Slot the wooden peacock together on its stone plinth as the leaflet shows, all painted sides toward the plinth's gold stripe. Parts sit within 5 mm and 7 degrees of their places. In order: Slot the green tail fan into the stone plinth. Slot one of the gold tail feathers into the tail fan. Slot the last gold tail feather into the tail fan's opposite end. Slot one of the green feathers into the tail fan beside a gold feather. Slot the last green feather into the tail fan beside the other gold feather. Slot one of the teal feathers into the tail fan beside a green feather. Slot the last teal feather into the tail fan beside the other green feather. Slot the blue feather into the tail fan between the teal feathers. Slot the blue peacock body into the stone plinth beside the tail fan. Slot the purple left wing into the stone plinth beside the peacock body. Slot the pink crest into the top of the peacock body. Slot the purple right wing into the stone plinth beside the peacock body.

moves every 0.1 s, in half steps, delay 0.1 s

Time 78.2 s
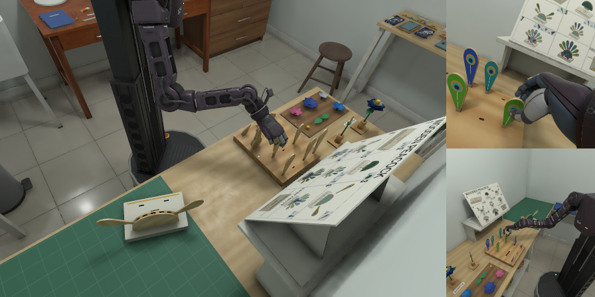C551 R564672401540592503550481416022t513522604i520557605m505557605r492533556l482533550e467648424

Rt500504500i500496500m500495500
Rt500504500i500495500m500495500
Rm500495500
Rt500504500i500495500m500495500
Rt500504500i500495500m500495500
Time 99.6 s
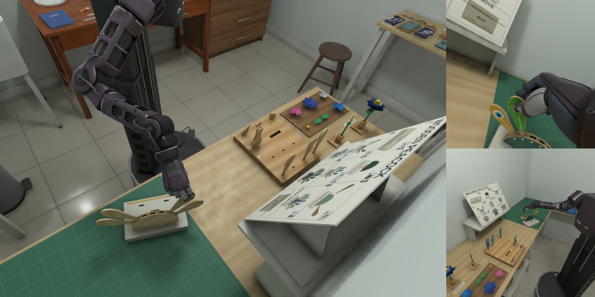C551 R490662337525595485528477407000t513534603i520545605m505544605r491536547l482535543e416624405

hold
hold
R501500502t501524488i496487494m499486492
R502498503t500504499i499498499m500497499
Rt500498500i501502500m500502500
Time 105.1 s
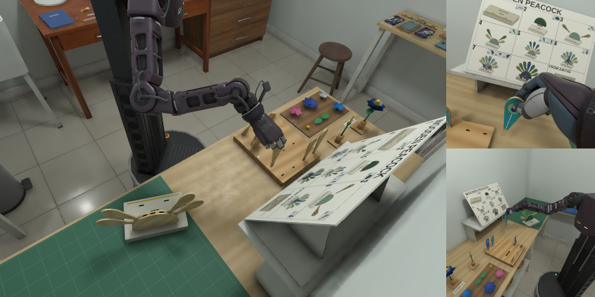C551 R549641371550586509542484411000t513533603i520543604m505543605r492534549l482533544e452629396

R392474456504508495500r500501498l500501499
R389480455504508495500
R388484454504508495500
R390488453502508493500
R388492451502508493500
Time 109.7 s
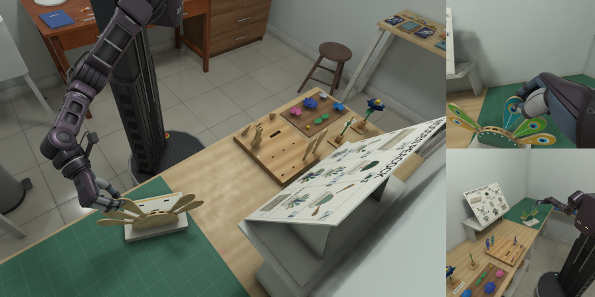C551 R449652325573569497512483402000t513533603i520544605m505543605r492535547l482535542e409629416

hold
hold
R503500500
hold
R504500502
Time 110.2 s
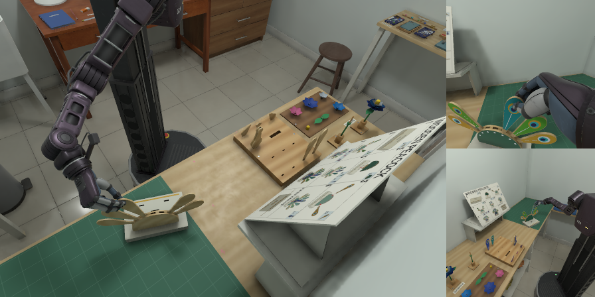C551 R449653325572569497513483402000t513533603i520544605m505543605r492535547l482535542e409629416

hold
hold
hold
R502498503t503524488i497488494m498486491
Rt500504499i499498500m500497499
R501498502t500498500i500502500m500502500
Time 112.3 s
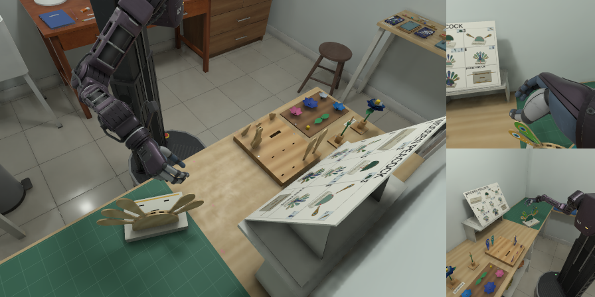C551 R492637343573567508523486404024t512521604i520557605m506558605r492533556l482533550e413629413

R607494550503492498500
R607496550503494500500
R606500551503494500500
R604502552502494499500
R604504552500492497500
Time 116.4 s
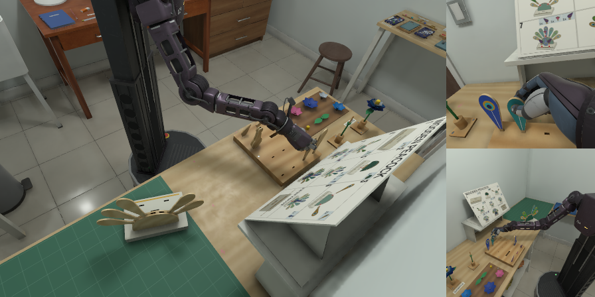C551 R593669399572563529544491411004t513530604i520545605m505548605r492533556l482533550e487643429

Rt500505500i500499500m500495500
Rt500499500i500501500m500495500
Rt502517493i498492496m499493496r500501499l500500499
R498496501t504532482i495483491m499486490r500500498l500500498
R498478501t507541471i494479488m498481485r500500497
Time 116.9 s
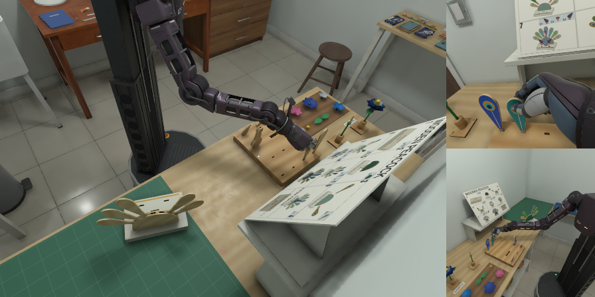C551 R593669399572563529544491411000t512533604i520543605m504545605r492534555l482533549e487643429

R497456502t507539472l501500498
R490446500498502501500t507538473r500500498l501500498
R479448496498506504500i494478488r500500498e486502491
R454448485498512507500t507537474m498480486r500500498l500500498
R428450477498516511500
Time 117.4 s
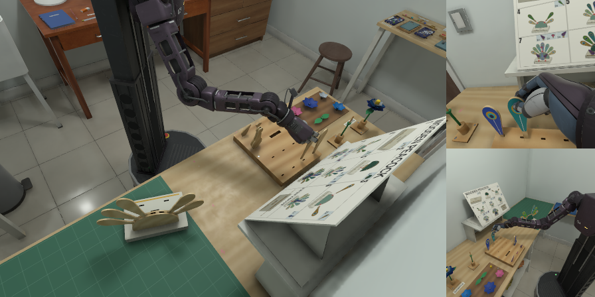C551 R589658398571565526540492409000t513534603i520544605m505545605r492533551l483533546e484644427

R406452468498518511500r500500498l500500498
R400452463498518511500
R397454459498518511500
R396454458498516511500i494477486r499501498l500501499
R398456457498514511500e441496464
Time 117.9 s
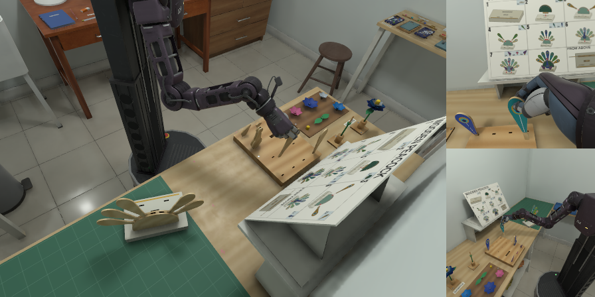C551 R567647389568571515528494404000t513534603i519544605m505545605r492533549l483533544e473647424

R398456454498514511500e440492460
R400458453497514510500e441488462
R401458451497512510500e438482461
R399456448497512510500e415456433
R399456445497510510500e394432415
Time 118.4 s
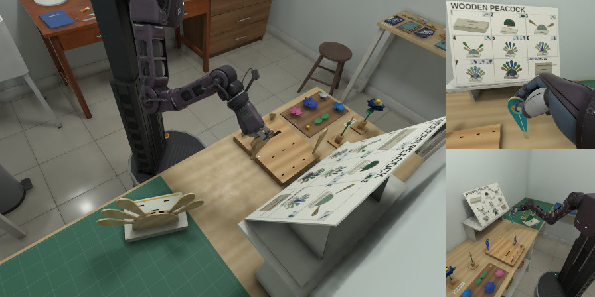C551 R539636375563577505516493402000t513534603i520543605m505545605r491534548l482534543e453643411

R404458445496508508500e393424423
R406458445496508508500e401424444
R408458444496506508500e403422460
R408460441494504509500e405422473
R408464437493502508500e416438491
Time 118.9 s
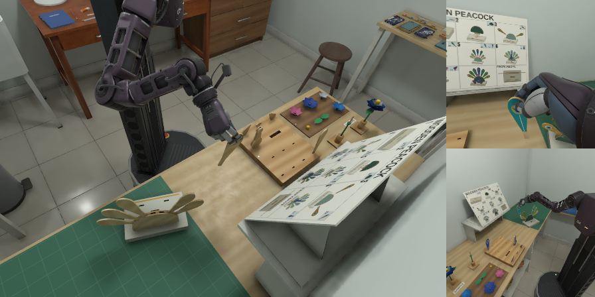C551 R518627362558581500511491401000t513534603i520543605m505545605r491534548l482534543e432627399

R409470431492500506500e433466507
R409484428492498506500e448488521
R413502427492498506500e456498525
R420530433491496504500
R427556442492494503500
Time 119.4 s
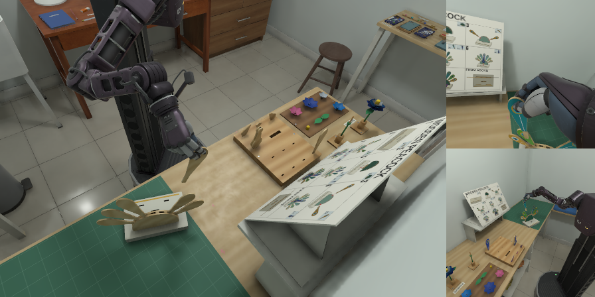C551 R495623344554584495513486402000t513534603i520543605m505545605r491534548l482534543e416619401

R442576459494496502500
R455584474
R469576488497500502500
R479558496
R492532499
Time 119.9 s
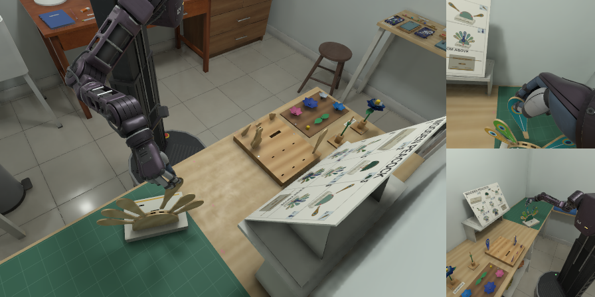C551 R481642335553584493516482403000t513534603i520543605m505545605r491534548l482534543e410625410

R498512501
hold
Rt507537475r500501499l500501500
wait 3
R506500501
hold
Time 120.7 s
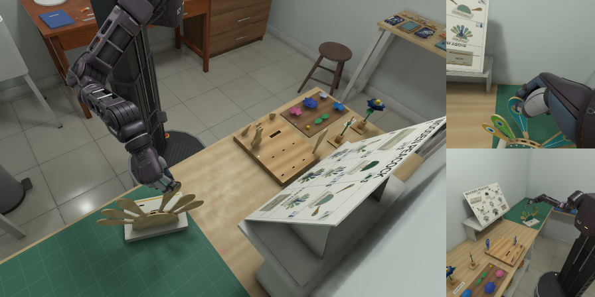C551 R481644335553584493516482403000t513534603i520543605m505545605r492535547l482535543e410625411

R504498502
R502498503
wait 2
R501502502502504499500
R500504500505512494500
R500508500506516491500
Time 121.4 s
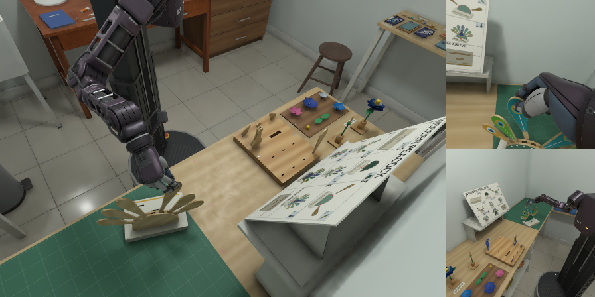C551 R481644335553584493515482403000t513534603i520543605m505545605r492535547l482535543e410625411

R498510501
R498510501
R498510501
R500508500
R500506500
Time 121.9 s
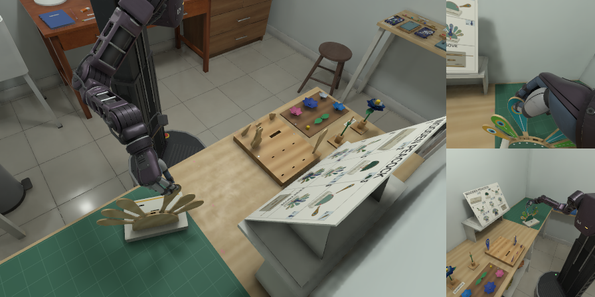C551 R481647334556582491508484402000t513534603i520543605m505545605r492535547l482535543e412629413

R501506502
R500506503
R500506503
R498506501
R500506500t506536476i493477486r500501500l500501499
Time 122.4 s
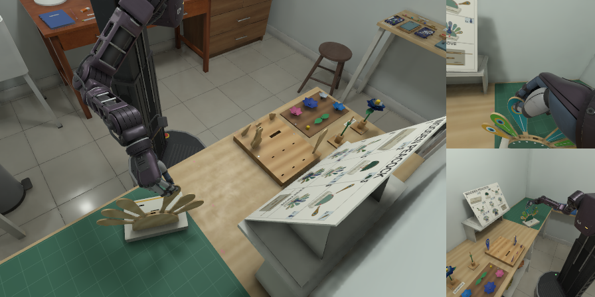C551 R480648334556582491508484402000t513534603i520543605m505545605r492535547l482535543e412629413

R498508501
R498510501
R498512501
R497512500
R497512500
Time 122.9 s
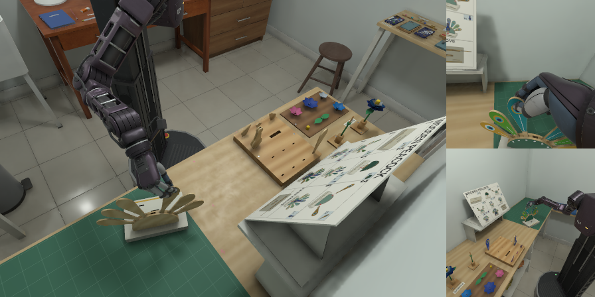C551 R479650334556582491508484402000t513534603i520543605m505545605r492536547l482536542e412629414

R497512500
R498512501
R498512501
R498510501
hold
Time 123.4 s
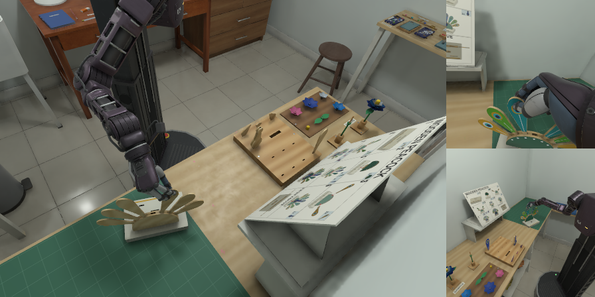C551 R479653334556582491508484402000t513534603i520543605m505545605r492536547l482536542e412630414

hold
hold
R501502502t504527486i495483491m499485491
R501500502t501509497i498495498m500495498
R503500500t500499500i500501500m500501500
R504496502t500497500i500503500m500503500
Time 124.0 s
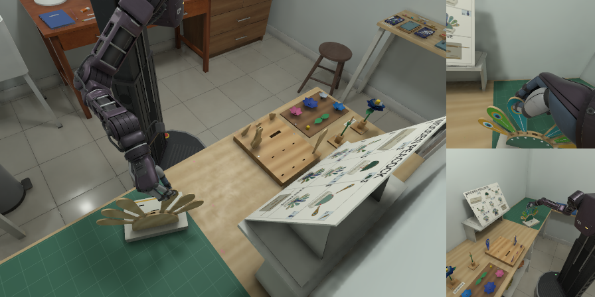C551 R478653334556582491508484402000t513533604i520544605m505545605r492536547l482536542e411630414

R504480505t500496500i500506500m500505500e492488493
R503460508t500488500i501515500m500513500r500499504l500499501
R513454510502494499500t500490500i500512500m500510500r500499503l501498504
R528460517502490496500t500493500i500507500r500498506l501497504
R553470528503488498500t500498500i499501500r500499504l500499505
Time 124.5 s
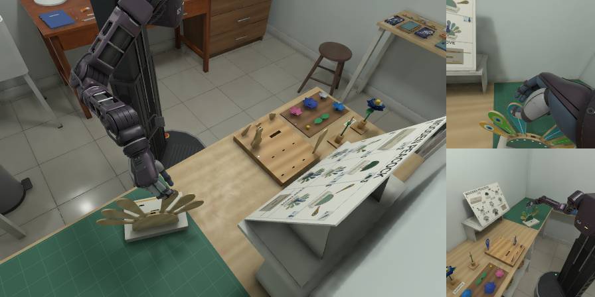C551 R479647335557582492509485402021t513523604i521557606m505556605r492535550l482534544e410627413

R577476540502490499500r500499504
R596480548502492499500
R604484552502494499500l500500501
R605488554502494499500
R605492557502494499500l501500501
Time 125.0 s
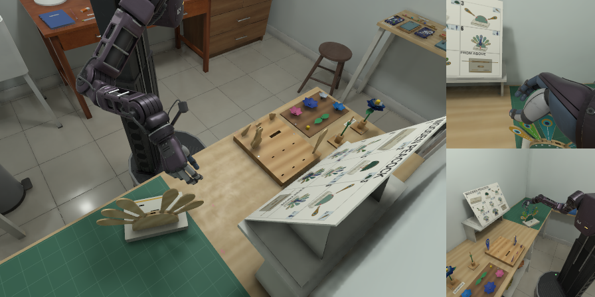C551 R500641346558581499517487402025t513521604i520558606m505558605r492533555l482533549e420630407

R605494557e564510475
R605496557503496500500
R606498558502494499500
R604500559502494499500
R602500559502494499500
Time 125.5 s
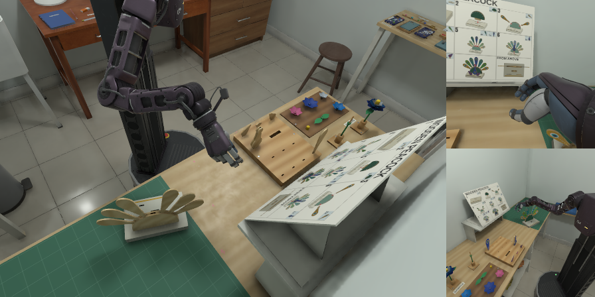C551 R524640358558581502520488403025t513521604i520558606m505558605r492533555l482533550e434632403

R602502559502494499500
R600506560500494497500
R601508562500494497500e584512509
R599508563500492497500
R598510561500492497500
